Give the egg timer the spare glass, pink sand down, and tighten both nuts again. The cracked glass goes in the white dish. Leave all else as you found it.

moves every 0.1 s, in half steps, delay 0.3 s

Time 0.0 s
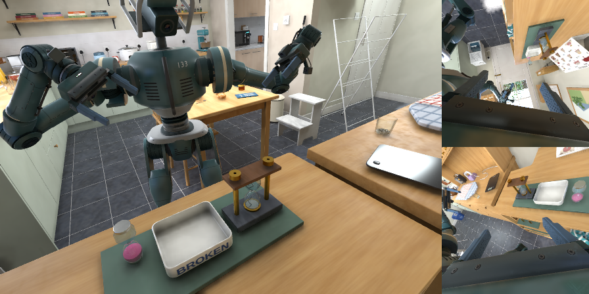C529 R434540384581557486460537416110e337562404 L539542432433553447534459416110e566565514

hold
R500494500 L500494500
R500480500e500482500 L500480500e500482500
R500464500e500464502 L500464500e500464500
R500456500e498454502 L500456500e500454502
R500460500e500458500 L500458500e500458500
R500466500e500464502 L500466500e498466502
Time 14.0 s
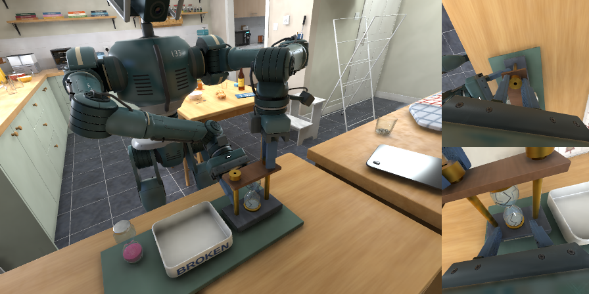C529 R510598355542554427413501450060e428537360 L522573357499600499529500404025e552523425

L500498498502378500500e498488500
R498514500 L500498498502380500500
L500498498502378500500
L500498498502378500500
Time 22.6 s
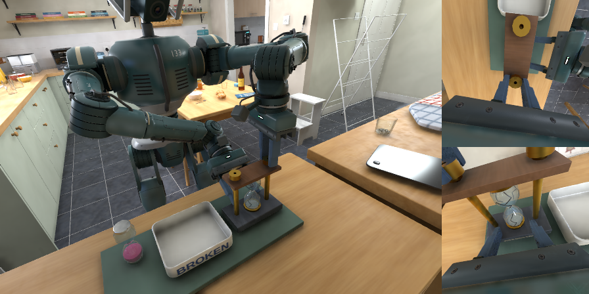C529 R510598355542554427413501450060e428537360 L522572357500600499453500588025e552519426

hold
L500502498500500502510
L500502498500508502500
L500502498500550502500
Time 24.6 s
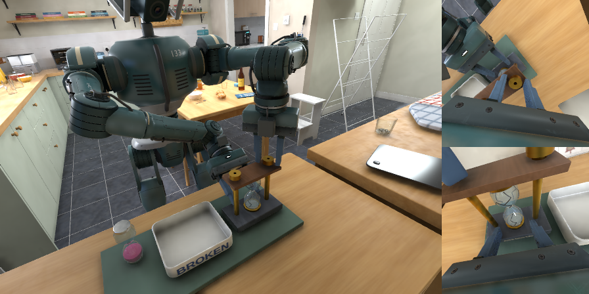C529 R510598355542554427413501450060e428537360 L522572357500600500581500442036e552522425

L500500498500620500500
L500500500500620502500
L500502500500620502500
L502502498500620500500
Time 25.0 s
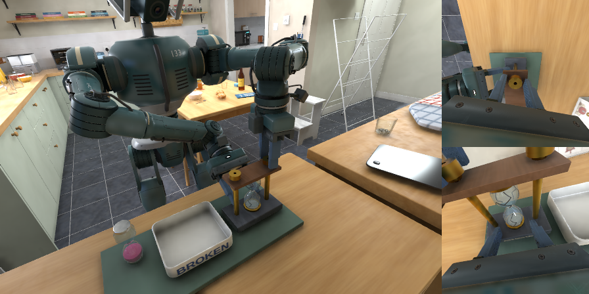C529 R510598355542554427413501450060e428537360 L522572357500600500506500400036e552523425

L500502498498620500500
L500502498500620500500e502496504
L502502500500622500500
L500500498500622500500
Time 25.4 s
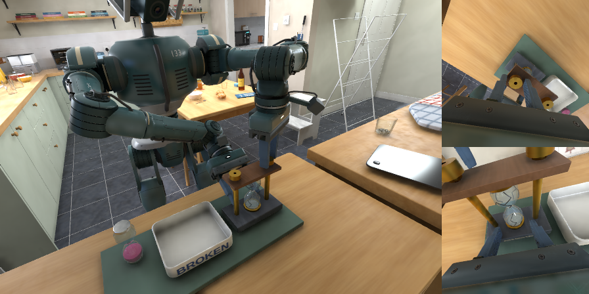C529 R510598355542554427413501450060e428537360 L522572357500600500427500432036e552524425

L500502498500612502486
L500502498500570500500
L502502500500526500500
hold
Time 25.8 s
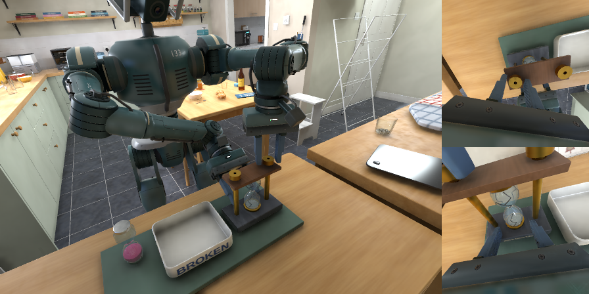C529 R510598355542554427413501450060e428537360 L522572357500600500401500512032e552524425

L500500498500492500500
L500500498500450500500
L500500498500406500500
L500500498502384500500
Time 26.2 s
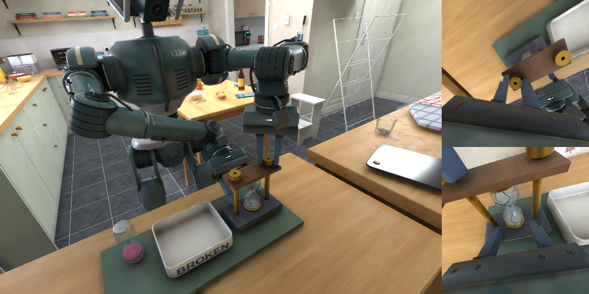C529 R510598355542554427413501450060e428537360 L522572357500600500403500523026e552524425

L500500500502380500500
L500500500500380500500
L500500498500380500500e502490504
L500500498502378500500
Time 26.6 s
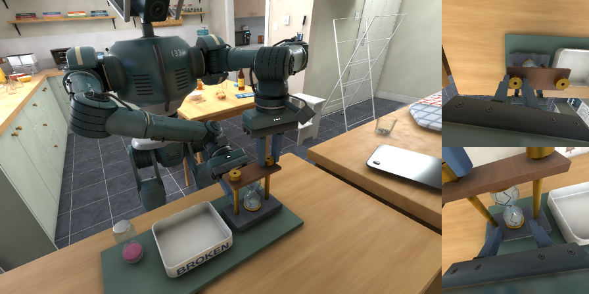C529 R510598355542554427413501450060e428537360 L522572357500600500410500457026e552524425

L500500498502380500500
L500500500502380500500
L502500500502378500500
L502500500502380500500
